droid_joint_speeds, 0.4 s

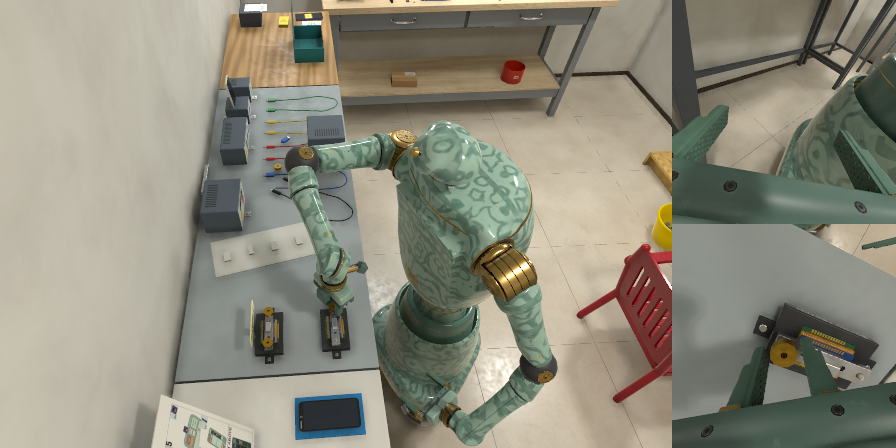R joints 115 7 -108 99 -103 85 -132, 436 20 905, 0 0 -100, -25 97 0, 34. L joints -10 30 -13 66 141 -80 73, 238 224 565, 21 -91 -34, -96 -25 7, 110. Torso joints 254. Base. Camera 724 615 2029, -29 -58 -76, -90 44 1

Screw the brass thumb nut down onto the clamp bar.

[0.04, 0.00, -0.05, 0.01, 0.07, -0.07, -0.97, 0.97, 0.00, 0.00, 0.00, 0.00, 0.00, 0.00, 0.00, 0.00, 0.000, 0.000, 0.000, 0.000]
